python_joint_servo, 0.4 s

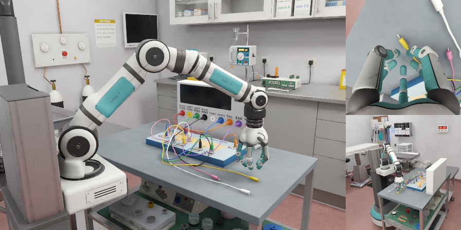R joints 23 37 82 -1 60 -117, 628 -248 58, 0 -1 -100, -7 100 -1, 34, tips 0 -25 147, 23 -8 147, 15 20 146, -15 20 147, -24 -8 147. Torso joints 602. Base. Camera -259 -909 537, 59 77 -26, 79 -61 -2
arm.servo_j([0.410, 0.652, 1.435, -0.010, 1.045, -2.048])
arm.gripper.move(0.034)
arm.move_thumb(0.000, -0.025, 0.147)
arm.move_index(0.023, -0.008, 0.147)
arm.move_middle(0.015, 0.020, 0.146)
arm.move_ring(-0.015, 0.020, 0.147)
arm.move_little(-0.024, -0.008, 0.147)
torso.move(0.602)
base.move(0.000, 0.000, 0.000)

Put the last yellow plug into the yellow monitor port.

arm.servo_j([0.445, 0.673, 1.458, -0.011, 1.001, -2.063])
arm.gripper.move(0.033)
arm.move_thumb(0.000, -0.024, 0.146)
arm.move_index(0.024, -0.008, 0.147)
arm.move_ring(-0.014, 0.020, 0.147)
